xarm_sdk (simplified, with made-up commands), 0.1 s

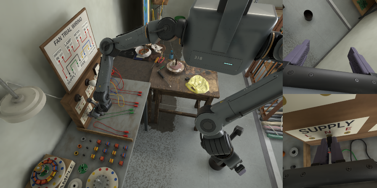R 353 -675 100, 12 -69 -72, -98 -18 0, 12. L 457 154 387, -22 48 -85, 67 71 22, 94. Camera 771 -65 1040, -59 -28 -76, -39 92 -4
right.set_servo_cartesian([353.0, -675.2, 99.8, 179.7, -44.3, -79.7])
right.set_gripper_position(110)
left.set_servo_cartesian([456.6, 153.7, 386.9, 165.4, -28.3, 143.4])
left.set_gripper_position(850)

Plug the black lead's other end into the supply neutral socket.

right.set_servo_cartesian([355.4, -689.8, 101.7, 180.3, -44.8, -80.6])
right.set_gripper_position(0)
left.set_servo_cartesian([457.0, 152.7, 386.9, 165.4, -28.3, 143.5])
